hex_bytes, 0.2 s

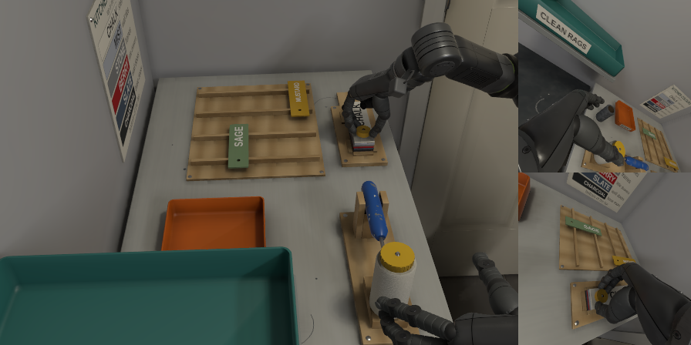R 186 668 894, 0 100 0, -82 0 58, 23, tips 15 28 124, 24 67 125, 6 66 125, -10 42 56, -22 42 51. L 171 488 372, -30 33 89, 91 -19 38, 96, tips 15 12 123, 21 -106 124, 4 -106 125, -13 -107 122, -28 -104 102. Base. Camera 721, -2 66 75, 100 3 0

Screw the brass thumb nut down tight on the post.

7F37FF7F88067FD374B5A8007D880380082E8037FE81D802800800800800800800800800800800800800000800800800800800800800800800800800800800800800800800800
